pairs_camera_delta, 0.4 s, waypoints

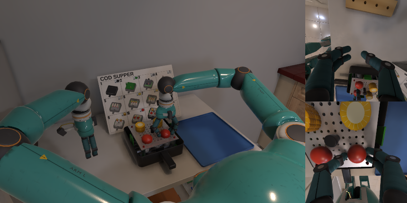R 55 138 960, 0 86 51, 91 -21 36, 43, tips 0 -29 145, 12 31 147, -12 30 147. L -228 175 768, 0 86 52, -48 -45 75, 24, tips 0 20 145, 12 -20 147, -12 -20 146. Base. Camera 712, 0 -86 -52

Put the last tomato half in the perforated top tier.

R: position x=+0 y=-2 z=+0 rotation rx=-0.1 ry=+0.0 rz=+0.0 grip=+6 thumb thumb_x=+0 thumb_y=-2 thumb_z=+0 index index_x=+0 index_y=+4 index_z=+0 middle middle_x=+0 middle_y=+3 middle_z=+0 | L: position x=+0 y=+0 z=+0 grip=+1 thumb thumb_x=+0 thumb_y=+0 thumb_z=+0 index index_x=+0 index_y=+0 index_z=+0 middle middle_x=+0 middle_y=+1 middle_z=+0
